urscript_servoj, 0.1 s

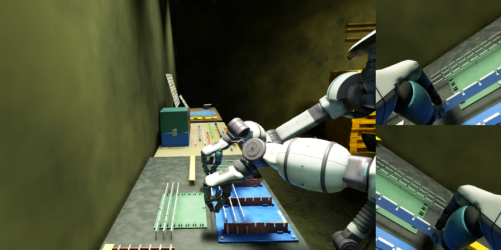R joints 71 23 -49 101 18 -86 49, 812 -30 92, 13 0 -99, 99 0 13, 0, tips 22 50 152, 25 68 154, 8 55 80. L joints 89 57 -74 103 42 -59 54, 813 293 92, 13 0 -99, -99 0 -13, 0, tips 22 -50 152, 25 -67 154, 9 -55 80. Torso joints 479. Base. Camera 869 1078 558, 3 -98 -20, -100 -3 -4
servoj([1.2380, 0.4013, -0.8496, 1.7607, 0.3075, -1.5015, 0.8564]) # right
rq_move(255) # right
set_thumb([0.022, 0.050, 0.152]) # right
set_index([0.025, 0.068, 0.154]) # right
set_middle([0.008, 0.055, 0.080]) # right
servoj([1.5537, 0.9988, -1.2884, 1.7959, 0.7271, -1.0250, 0.9496]) # left
rq_move(255) # left
set_thumb([0.022, -0.050, 0.152]) # left
set_index([0.025, -0.067, 0.154]) # left
set_middle([0.009, -0.055, 0.080]) # left
set_torso([0.479])
set_base([0.000, 0.000, 0.0000])

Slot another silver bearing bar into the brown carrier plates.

servoj([1.1866, 0.4403, -0.8540, 1.9087, 0.2989, -1.5793, 0.8960]) # right
set_thumb([0.026, 0.083, 0.135]) # right
set_index([0.032, 0.035, 0.136]) # right
set_middle([0.008, 0.055, 0.079]) # right
servoj([1.5244, 1.0848, -1.2878, 1.9449, 0.7068, -1.0572, 1.0118]) # left
set_thumb([0.027, -0.085, 0.135]) # left
set_index([0.032, -0.033, 0.137]) # left
set_base([0.000, 0.000, -0.0002])
